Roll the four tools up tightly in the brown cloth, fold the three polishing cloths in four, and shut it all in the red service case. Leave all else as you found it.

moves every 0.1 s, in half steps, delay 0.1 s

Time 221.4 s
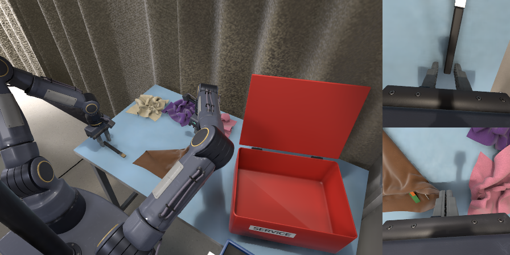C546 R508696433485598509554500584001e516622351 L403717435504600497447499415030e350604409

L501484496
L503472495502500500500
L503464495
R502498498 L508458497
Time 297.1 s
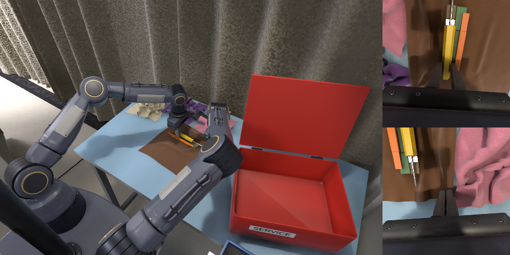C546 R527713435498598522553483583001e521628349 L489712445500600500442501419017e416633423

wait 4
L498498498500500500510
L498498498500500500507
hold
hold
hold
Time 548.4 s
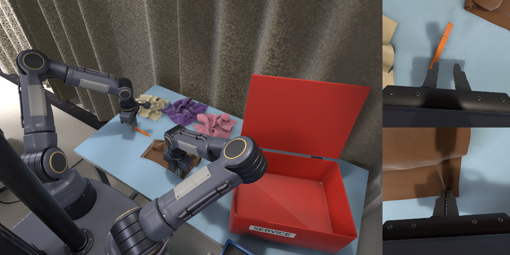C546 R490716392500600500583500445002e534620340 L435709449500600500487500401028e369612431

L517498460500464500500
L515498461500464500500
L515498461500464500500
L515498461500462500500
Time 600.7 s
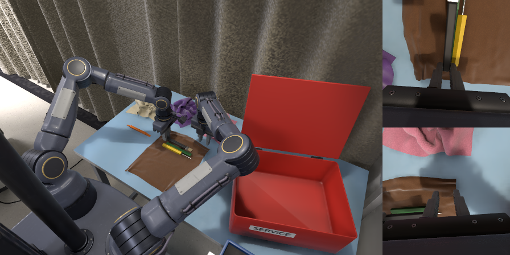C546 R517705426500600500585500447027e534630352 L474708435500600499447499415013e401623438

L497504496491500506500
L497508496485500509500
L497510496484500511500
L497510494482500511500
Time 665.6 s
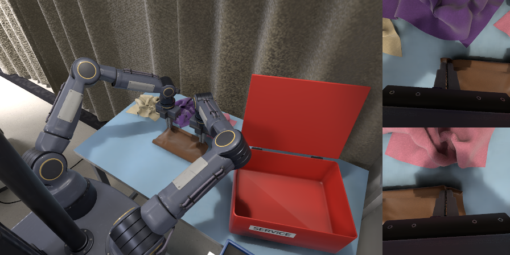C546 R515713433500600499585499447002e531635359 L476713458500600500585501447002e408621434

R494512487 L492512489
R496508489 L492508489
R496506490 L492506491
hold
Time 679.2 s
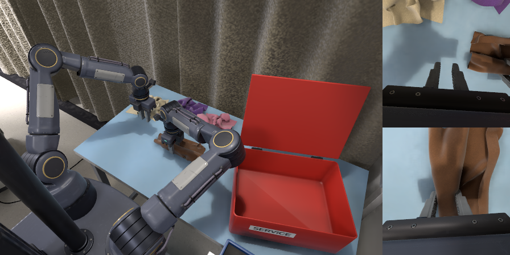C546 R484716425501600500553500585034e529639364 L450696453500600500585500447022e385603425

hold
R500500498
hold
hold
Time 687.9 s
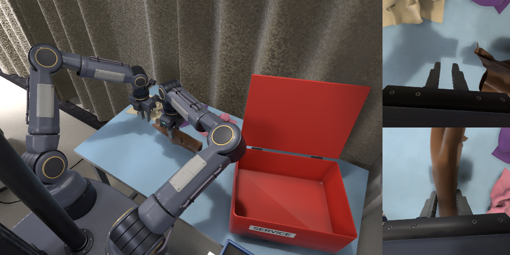C546 R484691425500600500553500585033e527628360 L450696453500600500585500447022e385603425

R500498498
hold
hold
hold
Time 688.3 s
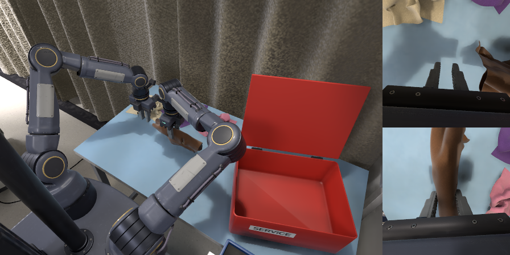C546 R484691425500600500553500585033e527628360 L450696453500600500585500447022e385603425

hold
hold
hold
hold
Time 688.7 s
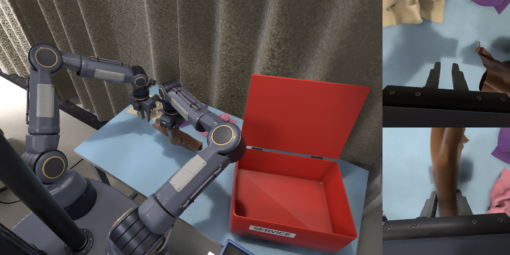C546 R484691425500600500553500585033e527628360 L450696453500600500585500447022e385603425

hold
hold
hold
hold
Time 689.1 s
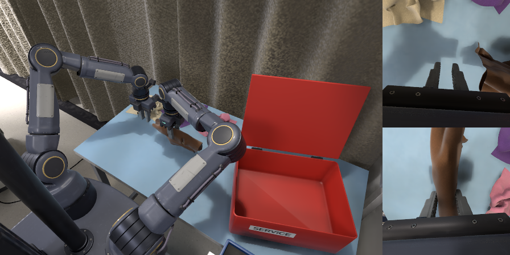C546 R484691425500600500553500585033e527628360 L450696453500600500585500447022e385603425

hold
hold
hold
hold
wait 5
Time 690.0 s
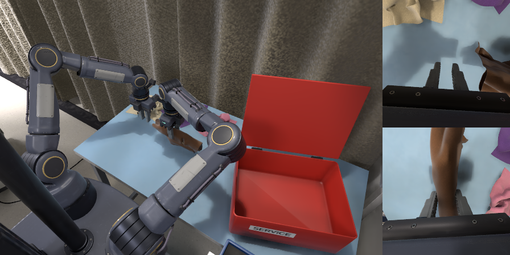C546 R484691425500600500553500585033e527628360 L450696453500600500585500447022e385603425

hold
hold
hold
hold
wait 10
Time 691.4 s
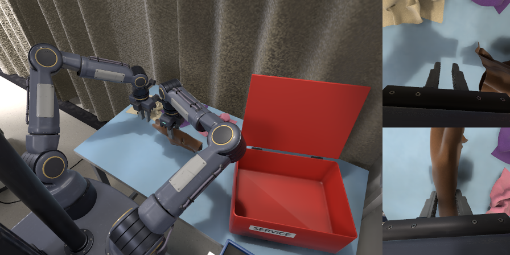C546 R484691425500600500553500585033e527628360 L450696453500600500585500447022e385603425

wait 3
R497496492
R492494487 L497500494
R486490476 L494500491
R478486465 L494500489
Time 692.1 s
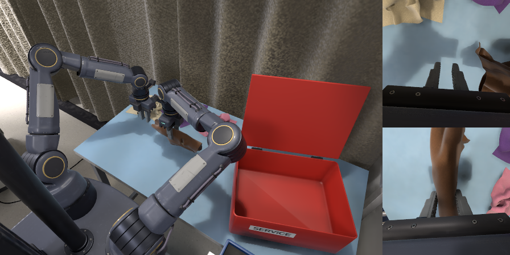C546 R483690423500600500553500585033e527626358 L449696452500600500585500447022e385603425

R474484456e503486483 L492500487
R471484452500502500500e503486483 L492500487
R469488449e503486483 L491500485
R466490447e501484484 L491500485
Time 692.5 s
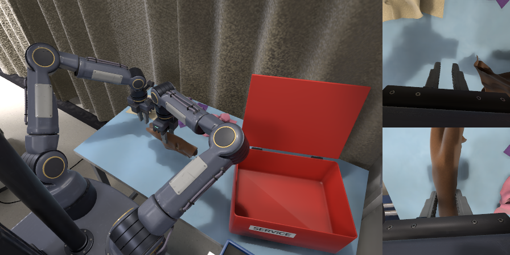C546 R477687414500600501554500584033e528623354 L448696450500600500585500447022e383602423

R469498451 L491502485
R469502453 L492502487
R475508462 L492500487
R483512471 L491500485
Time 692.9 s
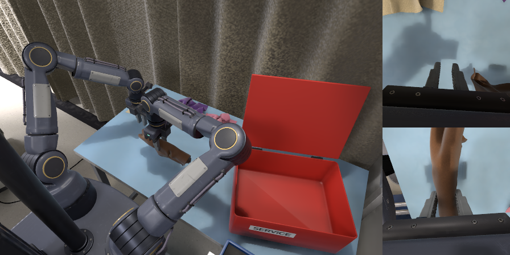C546 R471688405500600500554500584033e528620351 L446697448500600500585500447022e382601422

R491518485 L491502483
R500522498 L491502483e490500500
R505526507 L489502484
R509524515 L491500485
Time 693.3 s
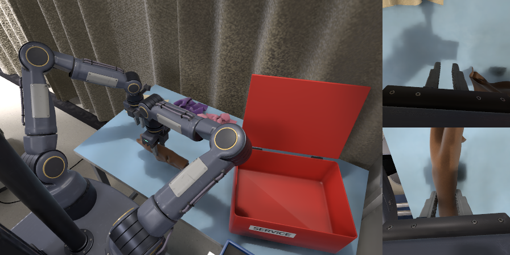C546 R471693404500600500554500584033e528621352 L444698445500600500585500447022e380600421

R511522518 L492500487
R514520520e504522513 L494500489
R514518520e504522513 L494500489
R514520520e504520511 L494500489
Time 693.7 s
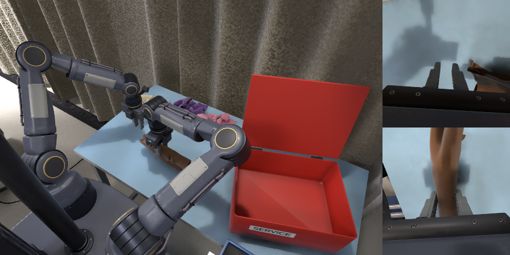C546 R473697408500600500554500584033e529624354 L443698443500600500585500447022e380599421

R514518520e500516512 L494500489
R514520520e502518512 L492502489
R514520520e502518512 L494500489
R513522518e500518512 L494500491
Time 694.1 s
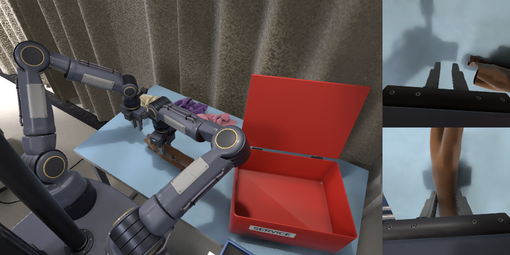C546 R476702413500600500554500584033e529629357 L442698441500600500585500447022e379598420

R511522518e500518512 L494500491
R511520518e500518512 L494500489
R511520518 L494500489
R511520516 L494500489
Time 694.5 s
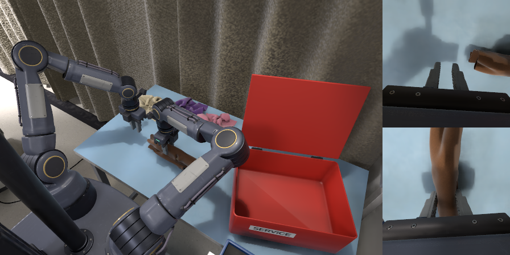C546 R478706416500600500554500584033e530631359 L441699439500600500585500447022e378598419

R511520516 L492500489
R511520514 L492500487
R511520514 L492502487
R509518515 L494502487
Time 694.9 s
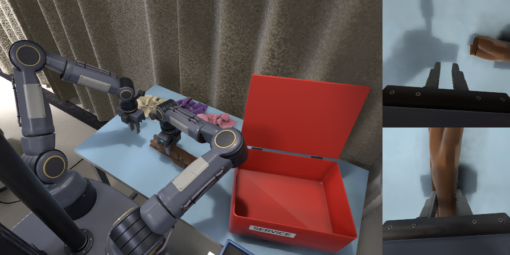C546 R481711420500600500554500584033e530635361 L439699437500600500585500447022e377597418

R508516513 L492502487
R508512511 L491500485
R508508509 L491500485
R505506507 L491500485
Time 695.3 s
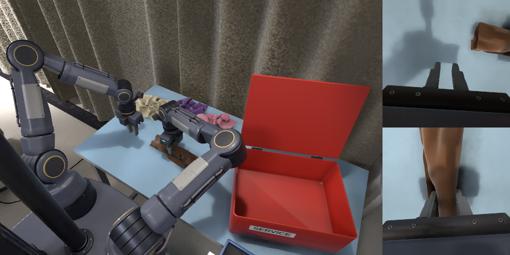C546 R483714423500600500554500584033e529637363 L438699435500600500585500447022e376596416

R503506504 L494502489
L497500492
hold
hold
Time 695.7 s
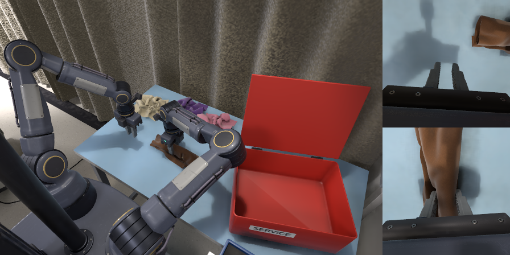C546 R483715424500600500554500584033e529638363 L437700433500600500585500447022e376595416

hold
hold
hold
hold
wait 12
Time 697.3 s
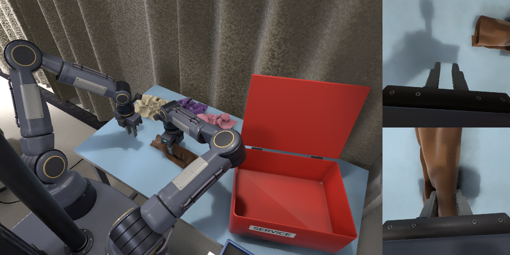C546 R483715424500600500554500584033e529638363 L437700433500600500585500447022e376595416

hold
hold
hold
hold
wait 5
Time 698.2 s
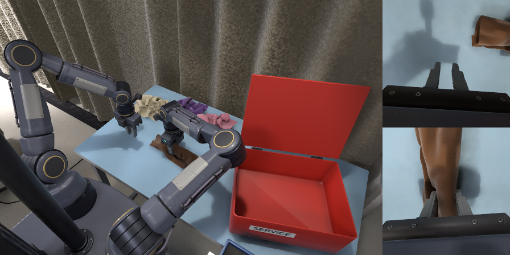C546 R483715424500600500554500584033e529638363 L437700433500600500585500447022e376595416

hold
hold
hold
hold
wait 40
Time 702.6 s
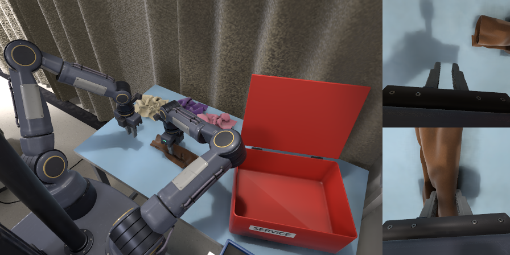C546 R483715424500600500554500584033e529638363 L437700433500600500585500447022e376595416

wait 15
R500496498 L498498498
R497490494
R494480491 L495500497
R492472487e501490494 L495500495
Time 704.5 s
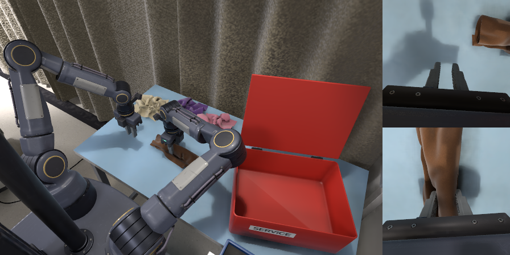C546 R483714423500600500554500584033e529636362 L437700433500600500585500447022e375595415

R489464482500498498500e501486492 L493498495
R486460478 L491498493
R483458473 L490498492
R480458469 L488498490500502498500
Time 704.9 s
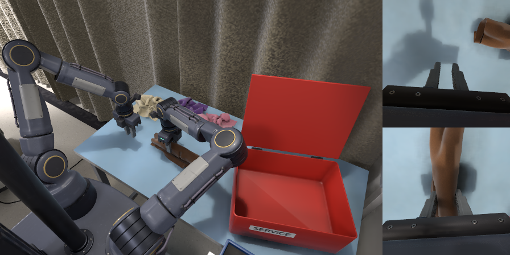C546 R481707420501600500553499585033e529632360 L435700432500600500585500447022e374595414

R477460463 L488498488
R475460462 L487500484500500500500
R477462461 L489498484
R477460459e499478482 L487498484
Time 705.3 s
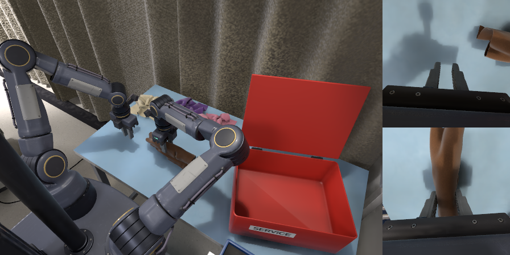C546 R477700414501600500553499585033e529627357 L433700430500600500584500446022e373594413

R475462460 L487498484
R475464460 L487500484
R472468458 L485500484
R472472454 L483500483
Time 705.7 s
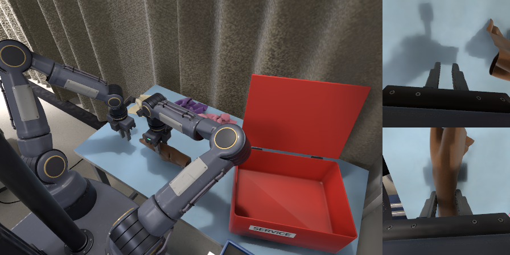C546 R471691405501600500553499585033e528620352 L430700427500600500584500446022e371592410

R471476452e497482484 L482498481
R472480454 L484498480
R472484456 L484500480
R472488458 L484498480
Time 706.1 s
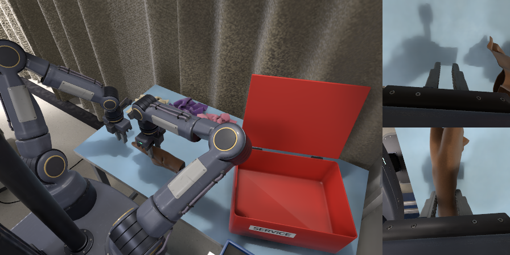C546 R466687397501600500553499585033e527617349 L428700424500600500584500446022e369591407

R478492465 L487498484
R483496473 L492498487
R489496482 L494500491
R494498487 L495500493
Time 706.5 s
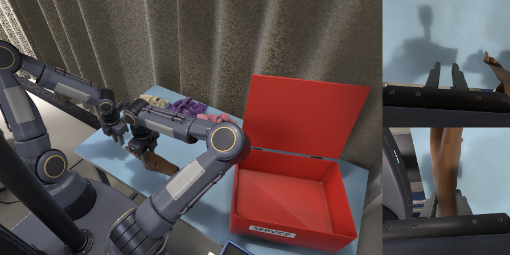C546 R461686389501600500553500585033e525614347 L425700421500600500584500446022e368590404

R497498492
hold
L500498498
R500498498500500500497
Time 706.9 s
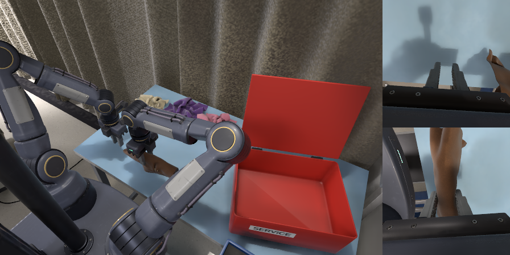C546 R461686388501600500553500585033e525613347 L425700420500600500584500446022e368589404

R500498498500500500496
R500500498
hold
R500500498500500500497
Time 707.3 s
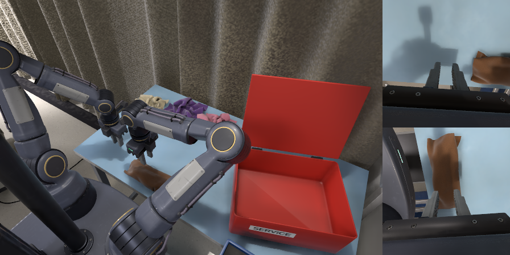C546 R461686388501600500553500585029e525613347 L425700420500600500584500446022e368589404

hold
hold
R500502498500500500511 L500498498500504498500
R498504498500500500521 L498498500501508496500
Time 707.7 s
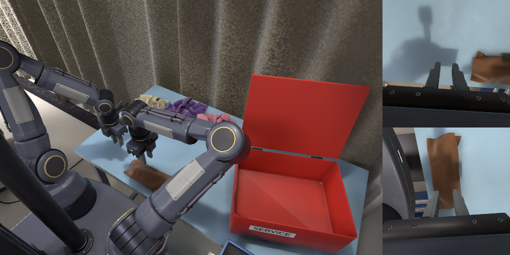C546 R461686388501600500553500585026e525613347 L425700420501600500584499446022e367589404

R497508496 L496498503501516494500
R497512494502500500530e505510505 L494498503503524491500
R499516494 L493498505504530487500
R497518492500500502521 L493498505504532485500
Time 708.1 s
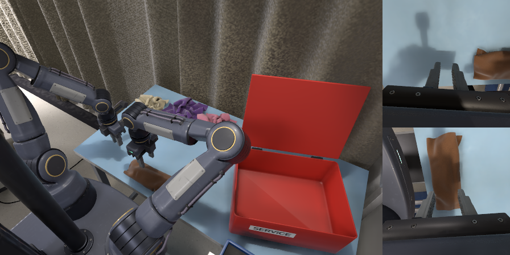C546 R461688388501600500553499585056e526615348 L424700421507600501575495433022e364589401

R497520492 L493496507504534485500
R497520492500500500510 L493496505504536485500
R497520492 L493496505503536483500
R497520492500500500509 L491498506503536483500
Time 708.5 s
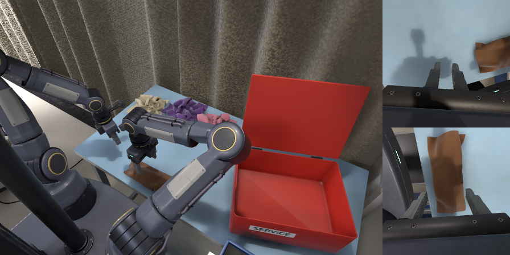C546 R460693387500600500553500585075e526616349 L422699423518598500555490417022e360588397

R499520494 L491498506504536485500
R499520494 L493496505505536485500
R497520494 L492496503504536485500
R497518494 L492498503503536483500
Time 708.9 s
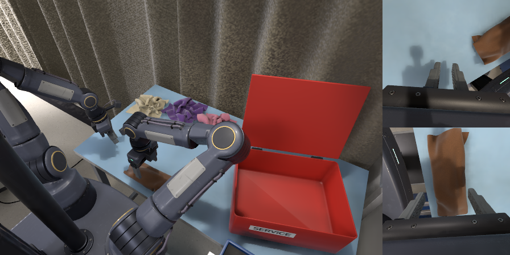C546 R460697386500600500553500585084e526617351 L421699424528596497531487406022e357588395

R497516494 L494502503503536483500
R499516496 L496506503505536483500e478514516
R500516498 L498508500504536485500
R500516498 L496508501504536485500
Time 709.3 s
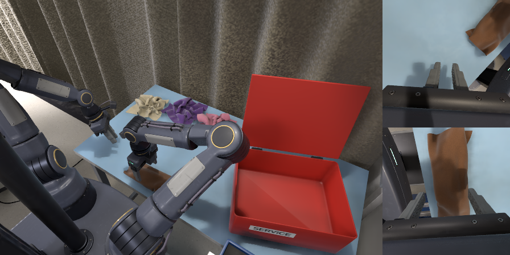C546 R459701385500600500553500585084e526619352 L420700425538592491505488401022e353591397

R500516498 L496508501504536485500
R500514498e505514507 L496508501505534485500
R500514498 L496510499504536485500
R500516498 L496510499504536485500
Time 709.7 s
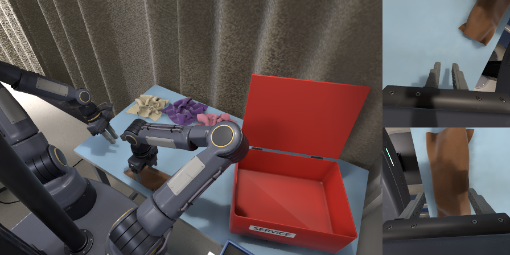C546 R459704385500600500553500585084e527621354 L419702425544588482479491403022e348595402

R500516498 L496508501504536485500
R500514498 L496508501504534485500
R500512498 L498508498504530485500
R500512498 L496508499502526487500
